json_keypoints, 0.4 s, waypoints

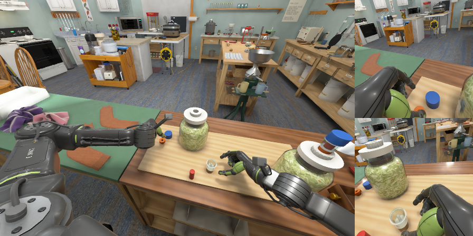R 442 -13 81, -6 71 -70, 100 9 0, 38, tips 15 10 124, 15 83 126, 6 44 74, -10 40 66, -21 39 59. L 484 299 105, 50 -16 -85, -53 -83 -16, 31, tips 15 -15 125, 15 -78 125, 6 -44 74, -10 -40 66, -22 -39 59. Base. Camera 101 36 558, 71 32 -63, 41 -91 0
{"right": {"points": [448.9, -98.7, 165.0, 412.7, -15.5, 81.3, 470.6, -10.6, 81.3], "thumb": [15.0, 10.3, 124.4], "index": [15.2, 83.2, 125.6], "middle": [6.2, 43.7, 74.4], "ring": [-10.1, 40.4, 66.2], "little": [-20.9, 39.0, 59.4]}, "left": {"points": [423.9, 318.2, 207.0, 471.1, 277.9, 101.2, 497.9, 320.0, 109.2], "thumb": [15.3, -15.1, 124.7], "index": [15.4, -77.6, 125.4], "middle": [6.1, -43.7, 74.2], "ring": [-9.8, -40.1, 66.3], "little": [-21.6, -39.3, 59.5]}, "base": [0.0, 0.0, 0.000]}

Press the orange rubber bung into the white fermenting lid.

{"right": {"points": [448.8, -98.7, 165.0, 412.5, -15.6, 81.2, 470.6, -10.6, 81.3], "thumb": [15.1, 9.8, 124.5], "index": [15.2, 83.4, 125.6], "middle": [6.2, 43.7, 74.6], "ring": [-10.1, 40.5, 66.4], "little": [-20.6, 39.0, 58.6]}, "left": {"points": [402.4, 331.7, 170.4, 457.2, 284.4, 71.4, 475.0, 331.7, 71.5], "thumb": [15.4, -14.9, 124.7], "index": [15.4, -77.8, 125.4], "middle": [6.8, -43.8, 74.4], "ring": [-9.9, -39.5, 66.3], "little": [-21.4, -39.4, 59.5]}, "base": [-0.1, -0.2, 0.000]}
